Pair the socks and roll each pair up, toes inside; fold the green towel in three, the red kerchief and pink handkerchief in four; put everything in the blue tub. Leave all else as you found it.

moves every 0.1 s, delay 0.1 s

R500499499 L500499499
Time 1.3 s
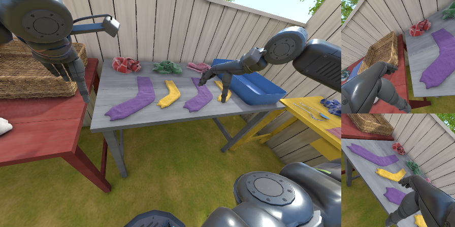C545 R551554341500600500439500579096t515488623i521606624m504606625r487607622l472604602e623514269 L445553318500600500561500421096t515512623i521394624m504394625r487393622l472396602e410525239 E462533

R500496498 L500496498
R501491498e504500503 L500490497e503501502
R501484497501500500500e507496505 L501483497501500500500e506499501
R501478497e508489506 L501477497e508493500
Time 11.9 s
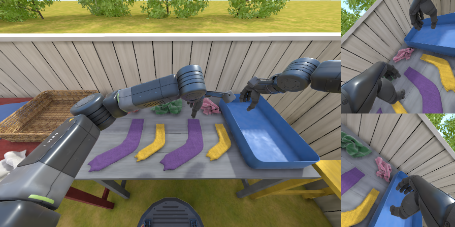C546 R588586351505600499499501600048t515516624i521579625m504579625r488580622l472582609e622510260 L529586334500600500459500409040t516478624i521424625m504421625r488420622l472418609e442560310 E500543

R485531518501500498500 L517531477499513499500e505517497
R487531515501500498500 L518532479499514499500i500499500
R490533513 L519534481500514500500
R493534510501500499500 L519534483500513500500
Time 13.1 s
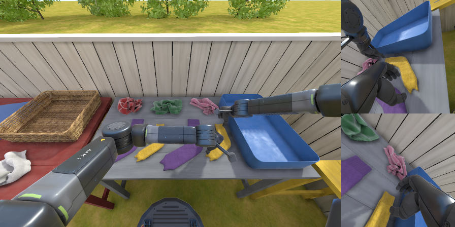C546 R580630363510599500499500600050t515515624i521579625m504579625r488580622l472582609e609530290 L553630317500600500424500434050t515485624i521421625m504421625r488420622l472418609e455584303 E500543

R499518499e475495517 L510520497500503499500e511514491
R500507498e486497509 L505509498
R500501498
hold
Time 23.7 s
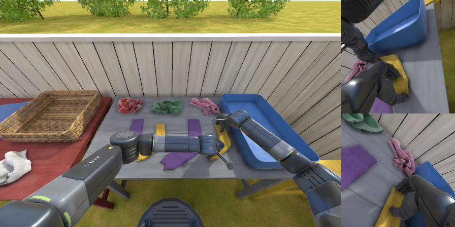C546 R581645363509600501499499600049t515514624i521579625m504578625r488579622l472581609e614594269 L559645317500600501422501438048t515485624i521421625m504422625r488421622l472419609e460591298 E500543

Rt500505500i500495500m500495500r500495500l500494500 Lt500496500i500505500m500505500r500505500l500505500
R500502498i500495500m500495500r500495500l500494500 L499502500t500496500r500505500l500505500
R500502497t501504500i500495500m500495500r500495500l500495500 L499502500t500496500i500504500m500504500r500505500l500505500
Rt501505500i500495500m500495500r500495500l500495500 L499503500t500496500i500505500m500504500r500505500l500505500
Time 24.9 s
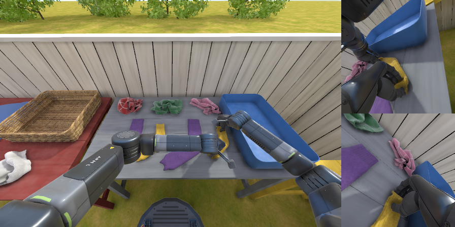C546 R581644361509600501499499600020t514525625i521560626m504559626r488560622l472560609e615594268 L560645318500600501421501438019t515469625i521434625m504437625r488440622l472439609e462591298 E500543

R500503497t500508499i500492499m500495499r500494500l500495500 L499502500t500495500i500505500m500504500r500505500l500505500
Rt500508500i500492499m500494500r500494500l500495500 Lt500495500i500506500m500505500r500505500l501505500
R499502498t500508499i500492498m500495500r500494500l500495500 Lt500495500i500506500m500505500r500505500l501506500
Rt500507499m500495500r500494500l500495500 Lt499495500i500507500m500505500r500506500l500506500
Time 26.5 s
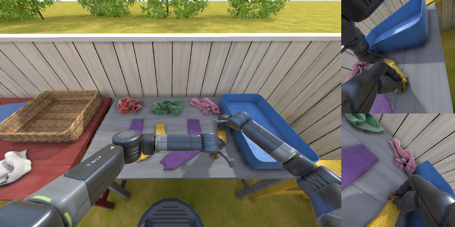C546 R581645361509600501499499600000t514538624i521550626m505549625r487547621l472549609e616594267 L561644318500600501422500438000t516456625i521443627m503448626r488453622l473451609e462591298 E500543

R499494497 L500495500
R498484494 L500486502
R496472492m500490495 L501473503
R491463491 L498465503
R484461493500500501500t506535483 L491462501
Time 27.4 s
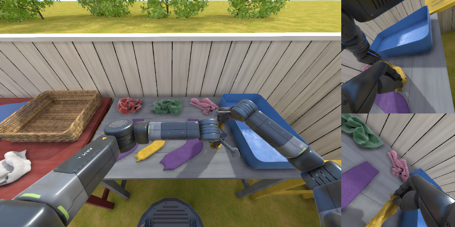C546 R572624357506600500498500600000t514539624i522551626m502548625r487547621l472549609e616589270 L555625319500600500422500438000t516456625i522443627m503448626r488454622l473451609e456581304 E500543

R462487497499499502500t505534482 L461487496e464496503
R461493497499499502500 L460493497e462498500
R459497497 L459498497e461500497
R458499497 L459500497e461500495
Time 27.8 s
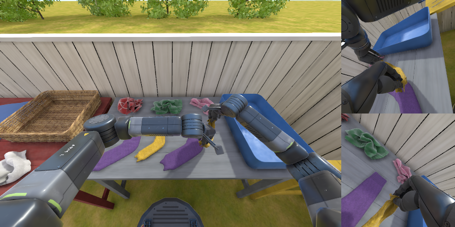C546 R557619356503600500497500600000t514539624i522551626m502548625r487547621l472549609e610591277 L539619318500600500422500438000t516456625i522443627m503448626r488454622l473451609e441578305 E500543

R458499497 L459500497499499500500e461500493
R458500497501500501500 L459499496e461499491
R458500496 L459500496e460498489
R458500496 L459500497
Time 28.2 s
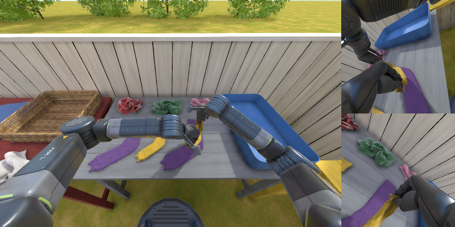C546 R540619355502600500496500600000t514539624i522551626m502548625r487547621l472549609e599595284 L522619317500600500422500437000t516456625i522443627m503448626r488454622l473451609e424578302 E500543

R458500496 L459501497
R458500496500500501500 L459500497500499500500
R459501496 L460501496
R458501496e469501513 L460502496
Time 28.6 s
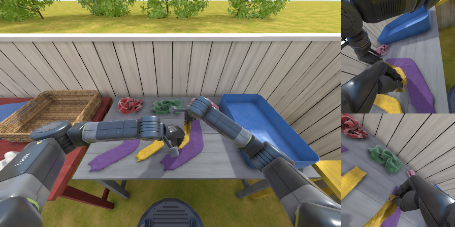C546 R523619353501600500497500600000t514539624i522551626m502548625r487547621l472549609e587597290 L506619316500600500423500437000t516456625i522443627m503448626r488454622l473451609e408577295 E500543

R459501496 L460502496
R459501496500500501500 L460502497499499501500
R461502496 L462502497e468488474
R469502497 L470502497e474488478
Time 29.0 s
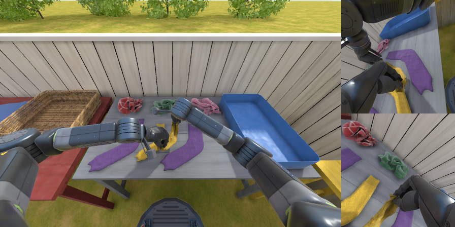C546 R505620352500600500496500600000t514539624i522551626m502548625r487547621l472549609e573598295 L489620314500600500423500436000t516456625i522443627m503448626r488454622l473451609e392574285 E500543

R478501497 L479501498
R489500498 L489500498500500500500
R497499499
hold
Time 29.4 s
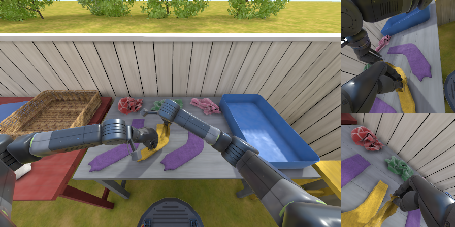C546 R495621351500600500497500600000t514539624i522551626m502548625r487547621l472549609e565598296 L479621314500600499423500436000t516456625i522443627m503448626r488454622l473451609e384571277 E500543

hold
hold
hold
R502499499 L502500499
R503500499 L503500499
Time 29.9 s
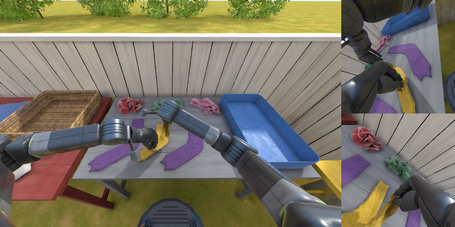C546 R495621351500600500497500600000t514539624i522551626m502548625r487547621l472549609e565598296 L479621314500600499423500436000t516456625i522443627m503448626r488454622l473451609e384571277 E500543

hold
hold
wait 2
R500502499 L500502499
R499506499 L500506499
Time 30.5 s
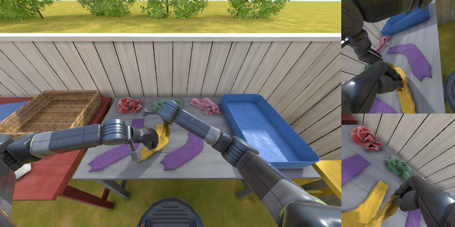C546 R495621351500600500497500600000t514539624i522551626m502548625r487547621l472549609e565598296 L479621314500600499423499436000t516456625i522443627m503448626r488454622l473451609e385571277 E500543

R498511500 L499511500
R497513500 L498513501
R496514501 L496514501
R495514501 L495514501
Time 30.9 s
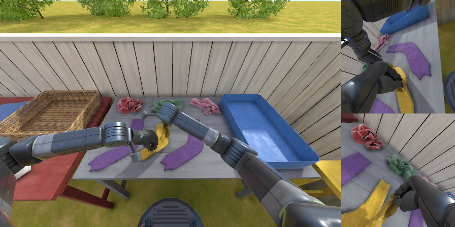C546 R494626351500600500497500600000t514539624i522551626m502548625r487547621l472549609e564599295 L478626314500600499423499436000t516456625i522443627m503448626r488454622l473451609e384573276 E500543

R494514501 L495514502
R494514501 L494514502
R493513503 L492513503
R492512503 L492512503
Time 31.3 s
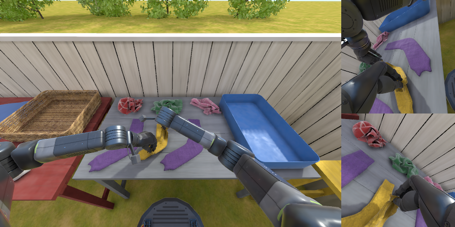C546 R491632352500600500496500600000t514539624i522551626m502548625r487547621l472549609e562601294 L476632315500600499423499436000t516456625i522443627m503448626r488454622l473451609e383575274 E500543

R491511503 L491512503
R490511504 L491511503
R491511504 L490511504
R491511503e491498501 L490511504
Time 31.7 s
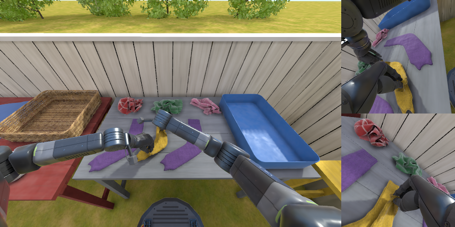C546 R487637354500600500497500600000t514539624i522551626m502548625r487547621l472549609e558602293 L472637317500600499423500436000t516456625i522443627m503448626r488454622l473451609e382576271 E500543

R493509503 L493509503
R495505503 L495506502
R497502500
L499500500
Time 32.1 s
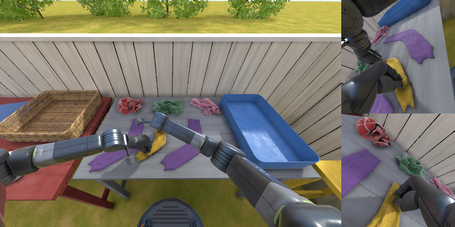C546 R484642356500600500497500600000t514539624i522551626m502548625r487547621l472549609e555602293 L468642318500600499423500436000t516456625i522443627m503448626r488454622l473451609e381576270 E500543

R501499499
L501499499
hold
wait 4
R501499501t505529485i497482491m503494496r500503501l499503501 L500498498t503467484i498520492m501509495r499497500l499497500
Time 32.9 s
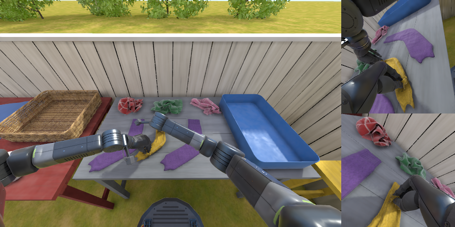C546 R484642356500600500497500600000t514539624i522551626m502548625r487547621l472549609e555602293 L468642318500600499423500436000t516456625i522443627m503448626r488454622l473451609e381576270 E500543

R501499502t502509495i499500499m501507500r499512502l498512502 L499498497t500490495i499503497m500494498r499486502l497487502
R500499503t501485501i500522502m501525501r499529502l499525501 L498499497t499518500i499485499m500480500r498470502l498475501
R500499503t500474501i500529500m500530501r500528501l500526500 L498499497t499528500i499480499m501474501r499472500l500474500
R501499503t501471502i499525499m501524500r501517499l501517499 L498499497t499532499i499479499m501481499r501482498
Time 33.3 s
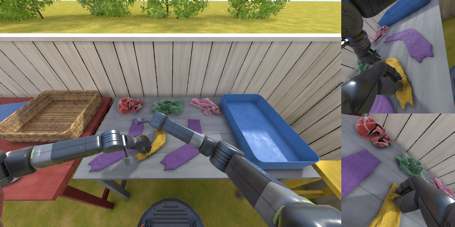C546 R484642357500600500497500600001t515540623i522556626m503556625r487559623l470561611e554601293 L467642318500600499423500436000t516456624i522440626m503442625r486440624l470439611e380576269 E500543

R501498502t500484500i499512498r501508498l501509499 L499499497t499519499m501489499r502492498l501490499
R501499502t500495500i499503499m500503500r500504498l502506499 L499499497t499507499i500496500l501495499
R501499502 L498499497t500501500
R501499503t500501500m500499500r500502500 L498499496
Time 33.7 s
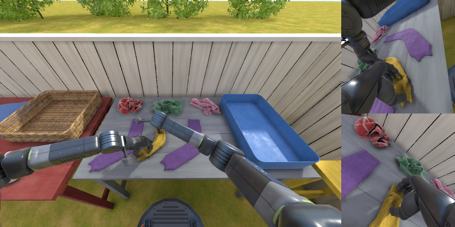C546 R484642358500600500497500600052t515513625i521580625m504580626r487579621l472581610e554601294 L466642317500600499423500436051t515486624i521420625m504421625r488421622l472419610e380575268 E500543

R500498503 L498499496l501499500
R500498503 L498499497
R500498503 L498499498
R501499503 L498499497
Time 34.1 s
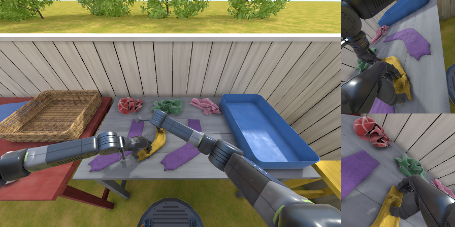C546 R483642360500600500497500600050t515514625i521580625m504579625r487580622l473582609e553600294 L465642316500600499423500436050t515486624i521420626m504421625r488420622l473418609e379575266 E500543

R501499503 L498499497
R501499503 L498499497
R501498502 L499499497
R501499501 L499499497
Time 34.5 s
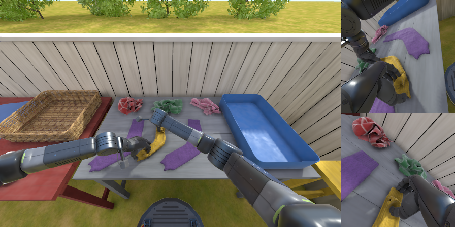C546 R483642361500600500497500600050t515514625i521580625m504579625r487580622l473582609e552600295 L464642315500600499423500436050t515486624i521420626m504421625r488420622l473418609e378574265 E500543

R501499500
hold
hold
R502499503
R502499507
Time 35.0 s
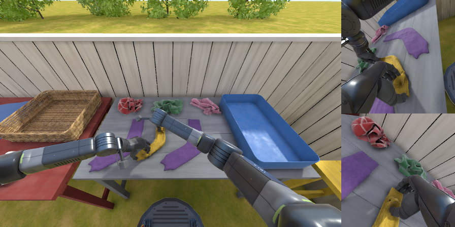C546 R483642362500600500497500600050t515514625i521580625m504579625r487580622l473582609e552599295 L463642314500600499423499436050t515486624i521420626m504421625r488420622l473418609e377574265 E500543

R501498511
R502498514e497488508
R502498516e498483512
R502498517e497482512
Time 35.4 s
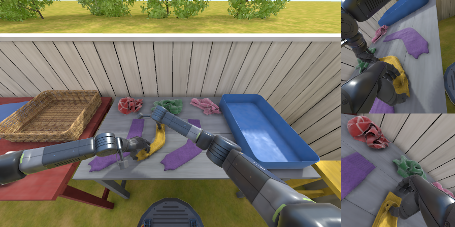C546 R484642367500600500497500600050t515514625i521580625m504579625r487580622l473582609e551597297 L463642314500600499423499436050t515486624i521420626m504421625r488420622l473418609e377574265 E500543

R501498516e495482510
R502496516e495482509
R503493514e498482509
R505489510e501483509
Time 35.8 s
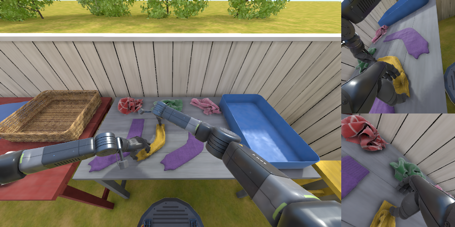C546 R484641374500600500497500600050t515514625i521580625m504579625r487580622l473582609e549589301 L463642314500600499423500436050t515486624i521420626m504421625r488420622l473418609e377574265 E500543

R506485506e505484508
R506483502e507487506
R505482500
R504482500
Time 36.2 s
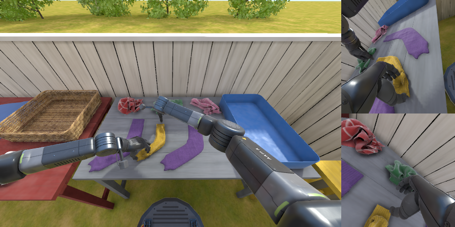C546 R486635377500600500497500600050t515514625i521580625m504579625r487580622l473582609e551583304 L463642314500600499423499436050t515486624i521420626m504421625r488420622l473418609e377574265 E500543

R504486500
R503489499
R503493499
hold
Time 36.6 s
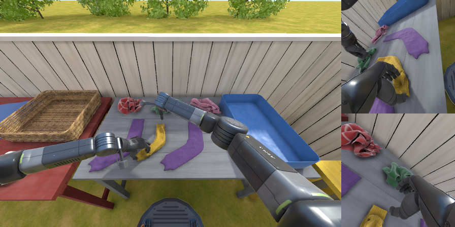C546 R487630377500600500497500600050t515514625i521580625m504579625r487580622l473582609e553580305 L463642314500600499423499436050t515486624i521420626m504421625r488420622l473418609e377574265 E500543

hold
hold
R507495494500498500500
R515490489500496500500
R525485483500494500500
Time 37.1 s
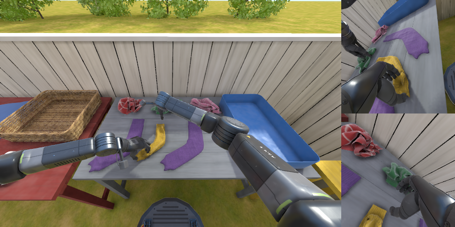C546 R488630376500600500495500600050t515514625i521580625m504579625r487580622l473582609e555580305 L464642314500600499423500436050t515486624i521420626m504421625r488420622l473418609e378574264 E500543

R531482478500492501500 L501498498
R534481476500491500500 L500499498
R535482477500490500500e547494492
R536484476499490500500
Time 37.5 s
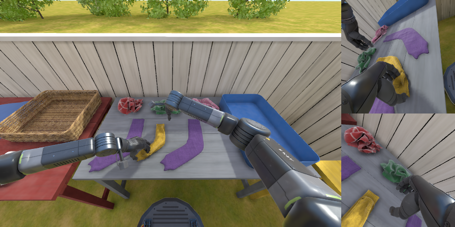C546 R500623368500600501485499599050t515514625i521580625m504579625r487580622l473582609e572581304 L463642314500600499423500436050t515486624i521420626m504421625r488420622l473418609e377574264 E500543

R538485476499491500500 L500499499
R538487477499491500500 L500499498
R539488477499491500500 L500499498
R539489477500492500500
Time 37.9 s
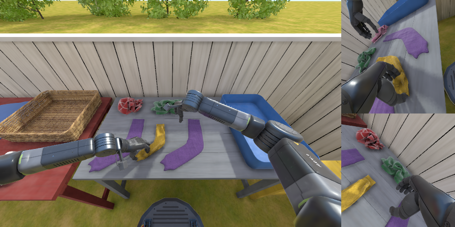C546 R515617359500600500472499596050t515514625i521580625m504579625r487580622l473582609e592579299 L463642314500600499423499436050t515486624i521420626m504421625r488420622l473418609e377574264 E500543

R538490478500493500500 L500500499
R539490478499492500500e539488475
R539491479499492500500e539486472 L500501499
R540492479500492500500
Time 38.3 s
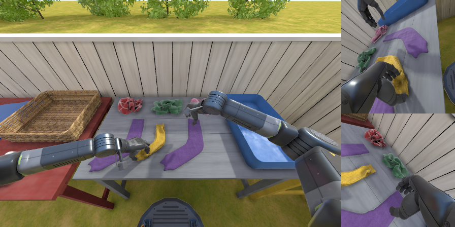C546 R531613350500600500461500592050t515514625i521580625m504579625r487580622l473582609e609576289 L462643314500600499423499436050t515486624i521420626m504421625r488420622l473418609e376574264 E500543

R538494480500493500500 L500501499
R532496483499494500500
R523497488499496500500
R511498494
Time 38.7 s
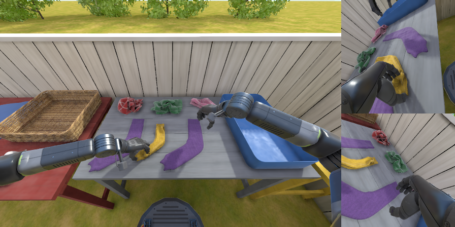C546 R546611342500600500451500587050t515514625i521580625m504579625r487580622l473582609e622571276 L462643314500600499423499436050t515486624i521420626m504421625r488420622l473418609e376574264 E500543

R504499498500499500500
hold
hold
hold
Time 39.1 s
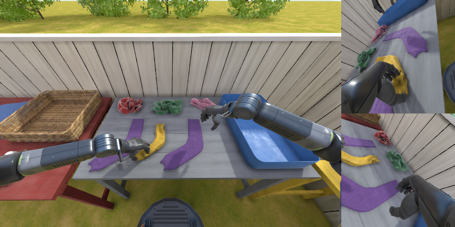C546 R549610341500600500449500586050t515514625i521580625m504579625r487580622l473582609e625570273 L462643314500600499423499436050t515486624i521420626m504421625r488420622l473418609e376574264 E500543

hold
R500499500 L499500500
R499499500
hold
L499499499
R500499500
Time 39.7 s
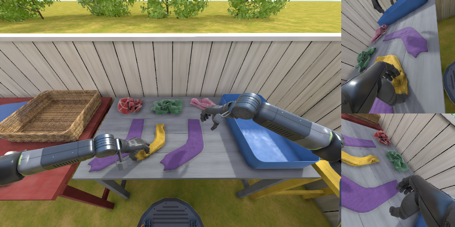C546 R549610341500600500449500586050t515514625i521580625m504579625r487580622l473582609e625570273 L462643314500600499423499436050t515486624i521420626m504421625r488420622l473418609e376574264 E500543

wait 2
L500500500
L500501500
L500502499
L500502499
